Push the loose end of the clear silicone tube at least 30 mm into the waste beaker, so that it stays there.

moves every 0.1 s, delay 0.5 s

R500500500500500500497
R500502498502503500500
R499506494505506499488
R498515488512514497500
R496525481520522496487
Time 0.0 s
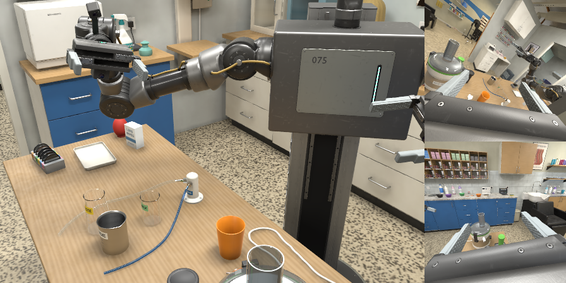C527 R459549420541507409412476458110e434597517 L580573406401507492490461592110e703599410

R493535478526529495500
R490541479529532494500
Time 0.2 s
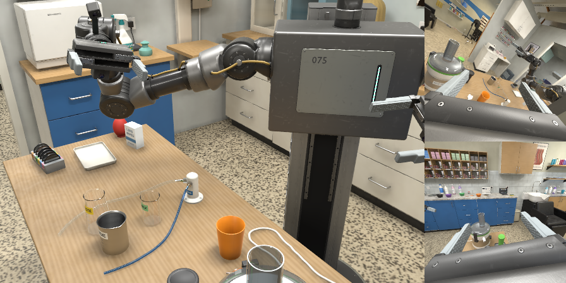C527 R459550420540508409412476459107e434596517 L580573406401507492490461592110e703599410

R486548484531534493486
R480555494531535493500
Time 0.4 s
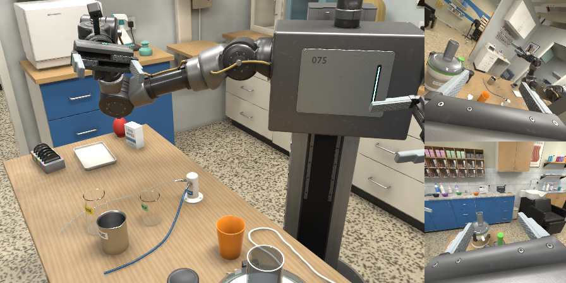C527 R458553417530516406407482467089e433594517 L580573406401507492490461592110e703599410

R475560505530533493488
R471562519527530493500
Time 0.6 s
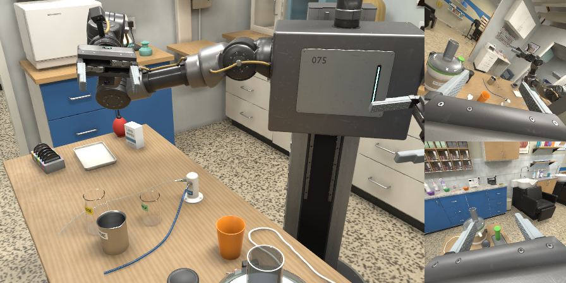C527 R457558414518528406403488478083e431583518 L580573406401507492490461592110e703599410

R468560530523525493491
R468555541517520494500e500500502
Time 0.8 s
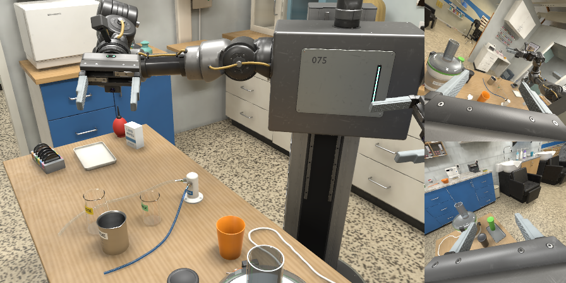C527 R455567410499546411400495499070e429563519 L580573406401507492490461592110e703599410

R470547545512515495493e498511517
R476536542508511497500e497516523
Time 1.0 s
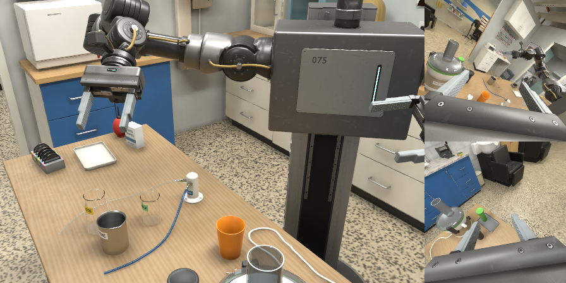C527 R450578410483562424402498520057e432544515 L580573406401507492490461592110e703599410

R481527535506507498500e496524522
R485523530505505498494e497525521
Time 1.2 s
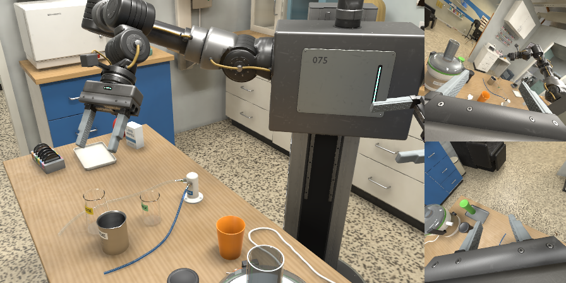C527 R444590415474575439407498537048e433538511 L580573405401507492490461592110e703599410

R486522529504505498500e502509523
R486521531503505499500e509483528
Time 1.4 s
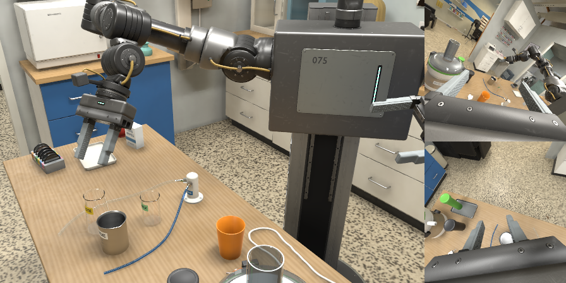C527 R438599424471580448411498546041e433540514 L580573405401507492490461592110e703599410

R486519533502504499500e515466530
R486520535502504498494e516469530
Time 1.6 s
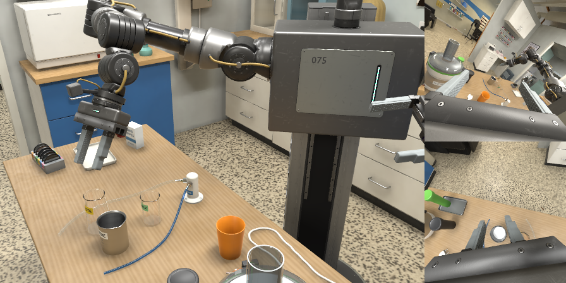C527 R435605431470583453414497551041e432544518 L580573406401507492490461592110e703599410

R482523543502504497500e518475534
R478529552502505497495
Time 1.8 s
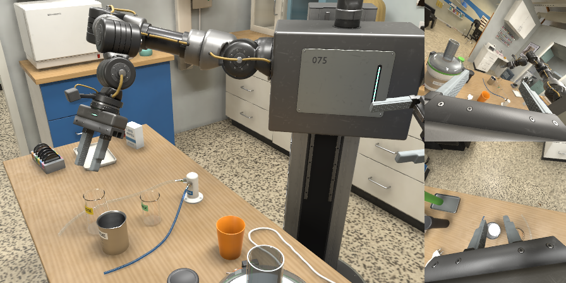C527 R432609436470585456415497553035e432548522 L580573405401507492490461592110e703599410

R476532557501505497500
R477535556501505497500
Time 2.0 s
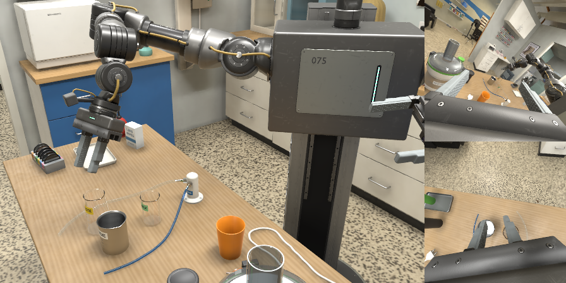C527 R428614444469585459417497556030e434542528 L580573406401507492490461592110e703599410

R480537544501504498500
R483541529501503499500
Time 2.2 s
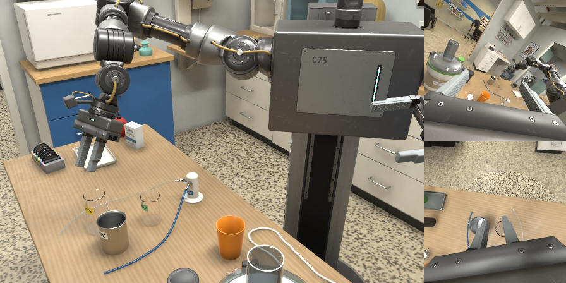C527 R425619452469587461419498559024e437537534 L580573405401507492490461592110e703599410

R486545511501502499500
R487547498500501499497
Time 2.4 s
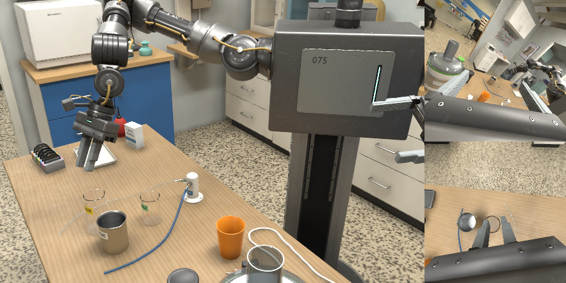C527 R421623460469587462421499561024e441534541 L580573406401507492490461592110e703599410

R489545492
R492540491
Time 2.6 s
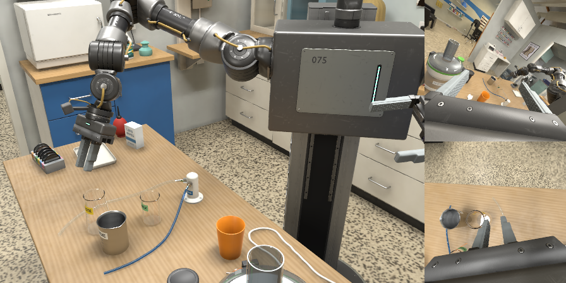C527 R416632471470588463423500563024e444534546 L580573406401507492490461592110e703599410

R495529493
R497519495
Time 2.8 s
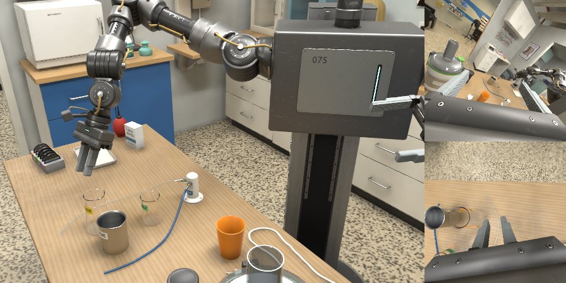C527 R414641472470588464423500564024e442538546 L580573406401507492490461592110e703599410

hold
R500503500
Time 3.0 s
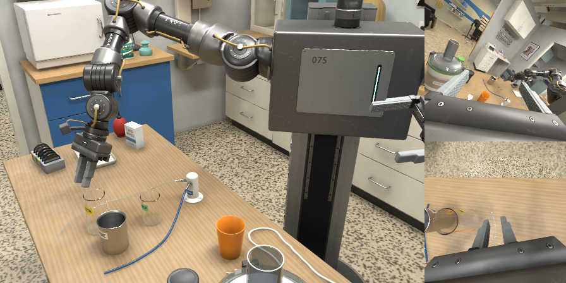C527 R411649470470588464423501564021e439543542 L580573406401507492490461592110e703599410

hold
hold
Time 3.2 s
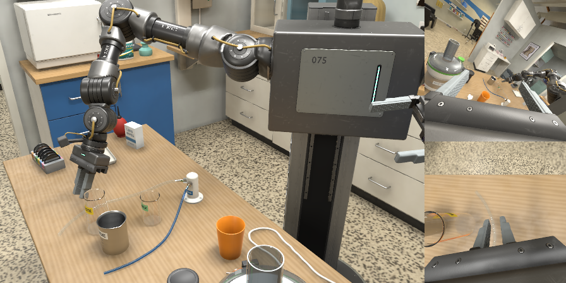C527 R411654469470588464423501564021e436548539 L580573406401507492490461592110e703599410

hold
R500500499
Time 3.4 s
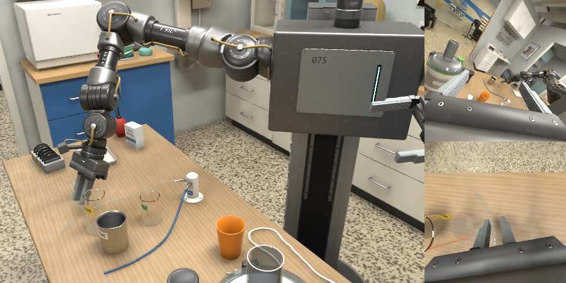C527 R410656469470588464423500564021e435549538 L580573406401507492490461592110e703599410

R502502498
R503504498500499500500
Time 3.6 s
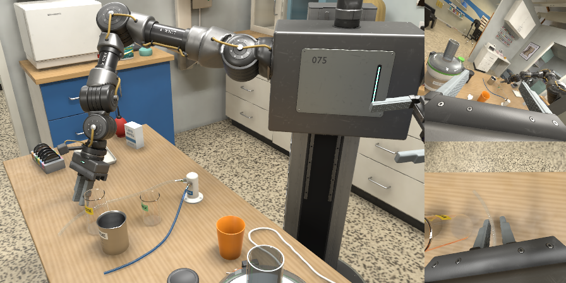C527 R410656469470588464423500564021e435549538 L580573406401507492490461592110e703599410

R504505498501498500500
R503505498
R503505497500498500500
R503505497500498500500
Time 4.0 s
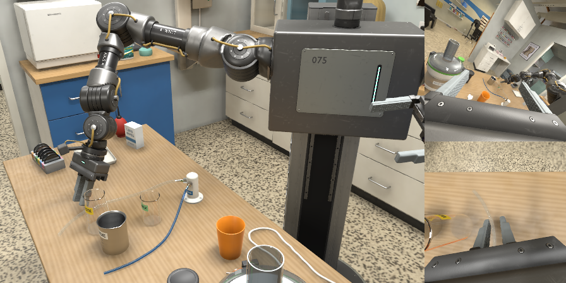C527 R410656469470588464423500564021e435549537 L580573406401507492490461592110e703599410

R503505498500498500500
R503505498
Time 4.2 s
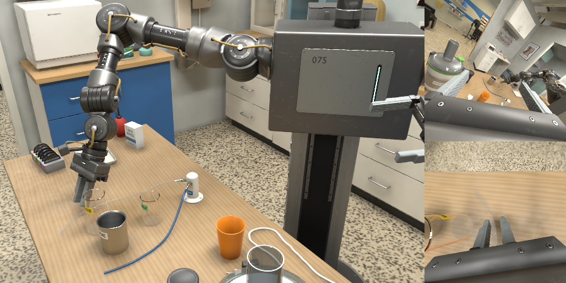C527 R411657468470588464423500564021e435550537 L580573406401507492490461592110e703599410

R502506499
R501506500
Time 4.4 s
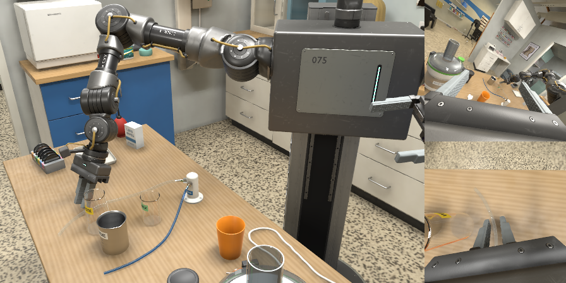C527 R412659467471588464422500563021e435551536 L580573406401507492490461592110e703599410

R500507500
R500507501
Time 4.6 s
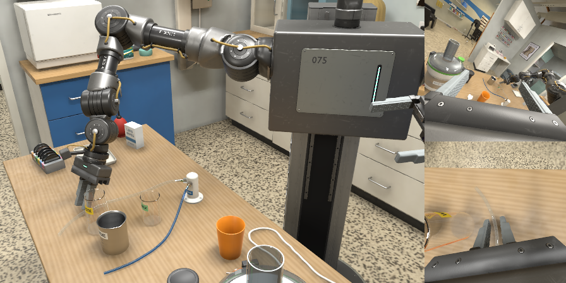C527 R412659467471588463421500562021e434551536 L580573406401507492490461592110e703599410

R500507500
R500506500
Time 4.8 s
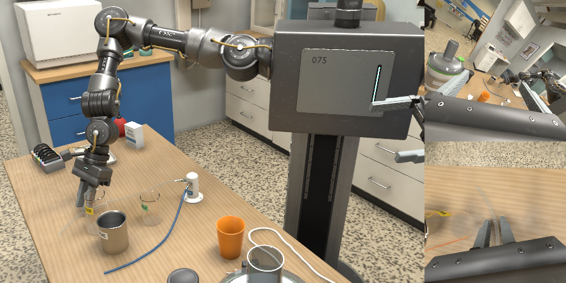C527 R413660467471588463421500561021e434552535 L580573406401507492490461592110e703599410

R500500500
hold
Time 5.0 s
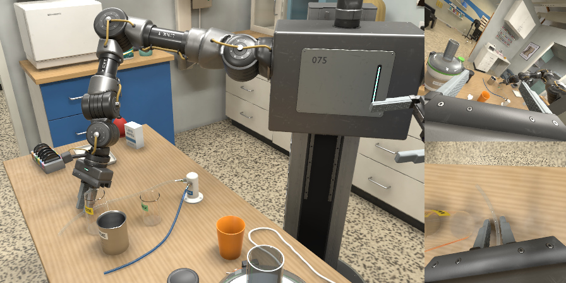C527 R413662467471588463421500561021e434553535 L580573406401507492490461592110e703599410

hold
hold
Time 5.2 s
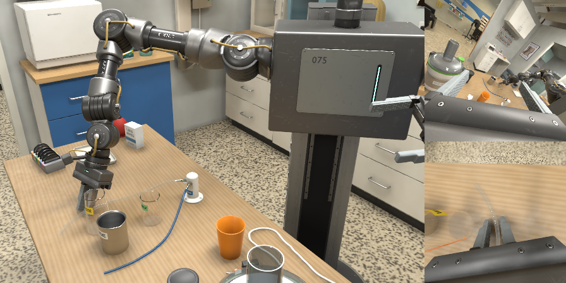C527 R413663467471588463421500561021e434553534 L580573406401507492490461592110e703599410

hold
hold
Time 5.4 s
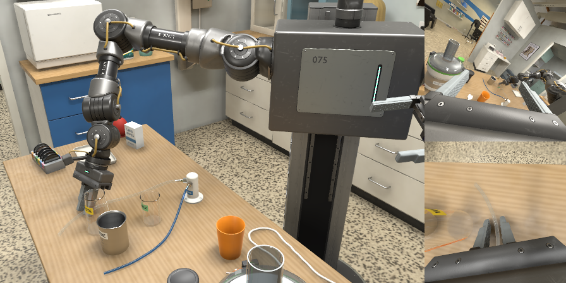C527 R413663467471588463421500561021e434553534 L580573406401507492490461592110e703599410

hold
R500499500500500500479
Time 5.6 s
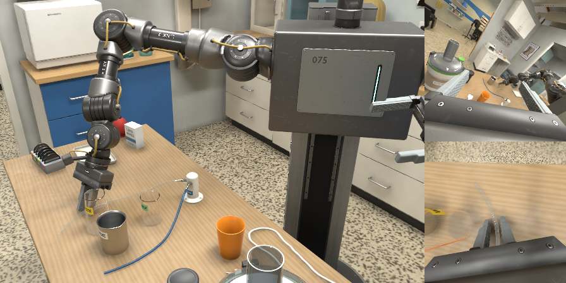C527 R413663467471589463421500561021e434553534 L580573406401507492490461592110e703599410

hold
hold
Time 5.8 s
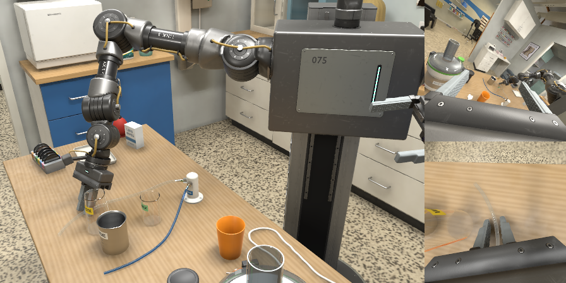C527 R413663467471589463421500561021e434553534 L580573406401507492490461592110e703599410

hold
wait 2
R501494500501499501500
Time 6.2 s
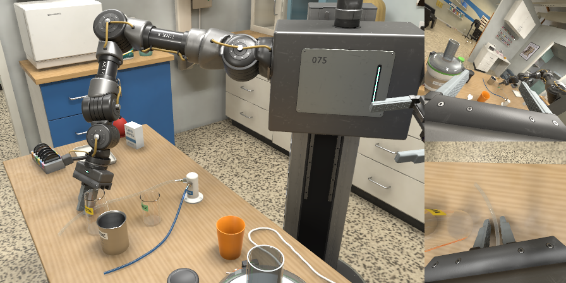C527 R413663467471588463421500561016e434553534 L580573406401507492490461592110e703599410

R502487500502499501500
R503474500504497501500
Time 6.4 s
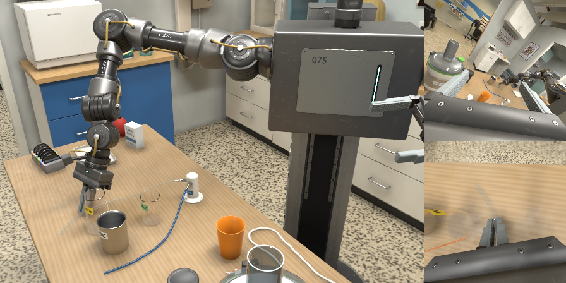C527 R413663467471588463421500561007e434553534 L580573406401507492490461592110e703599410

R504463500505496501500
R507452500508495501500
R509446500510494501500
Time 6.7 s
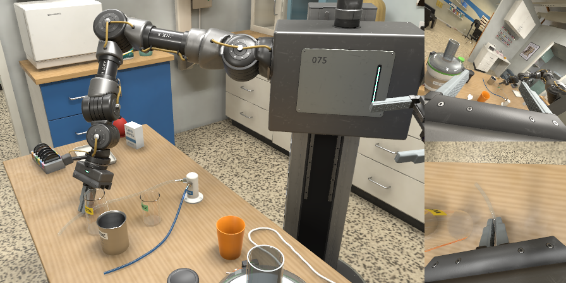C527 R413662467471589463421500561007e434553534 L580573406401507492490461592110e703599410

R512443500514491502500
R515445500517489502500
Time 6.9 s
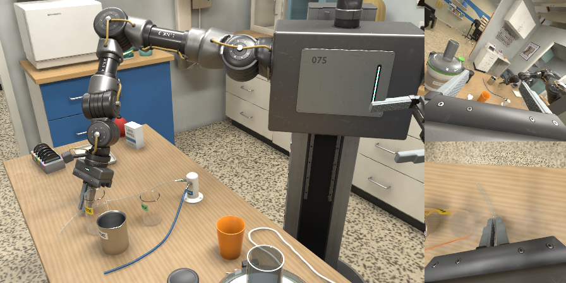C527 R413658467471589465420498560007e434551536 L580573406401507492490461592110e703599410

R516450500519488503500
R517454500520488503500
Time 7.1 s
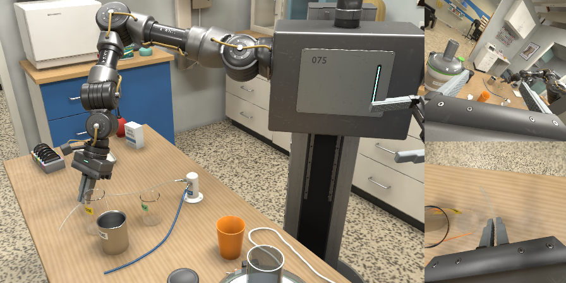C527 R415647467472591469418493556007e436547538 L580573406401507492490461592110e703599410

R514463501519489503500e492497468
R511473501517490502500e497483465
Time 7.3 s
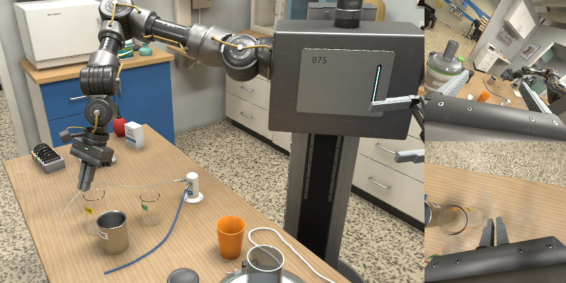C527 R417639467472592473415489552007e437542538 L580573406401507492490461592110e703599410

R509482500515491502500e502472467
R509485499514491502500e506466467
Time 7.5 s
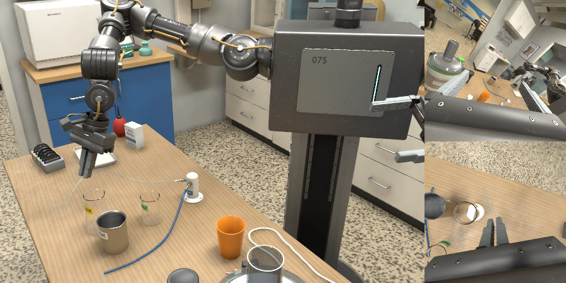C527 R421626467472595484411480541007e437541536 L580573406401507492490461592110e703599410

R510485498514490502500e512458463
R510485498517488502500e520448452
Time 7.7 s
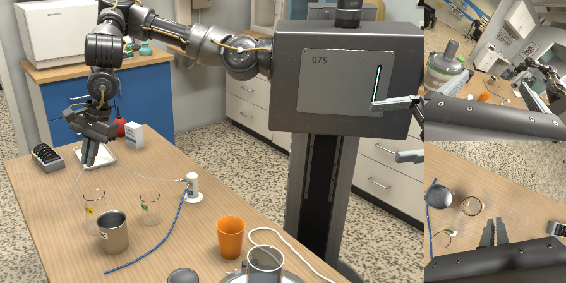C527 R423619467470595494409474532007e435541530 L580573406401507492490461592110e703599410

R511487497519487502500e525448445
R509492497516490502500e523462452
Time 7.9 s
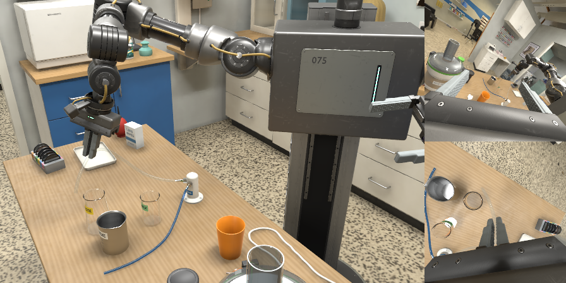C527 R424617467470595500408471525007e435535524 L580573406401507492490461592110e703599410

R506496497510493501500e516478469
hold
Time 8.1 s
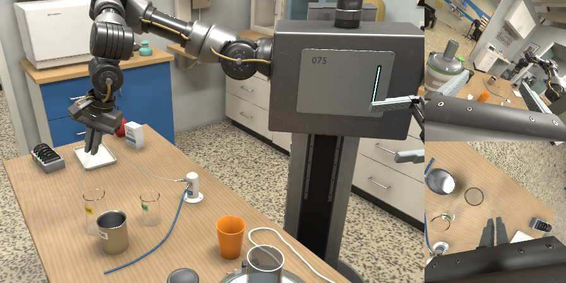C527 R426614467468594507407467517007e437528517 L580573406401507492490461592110e703599410

hold
hold
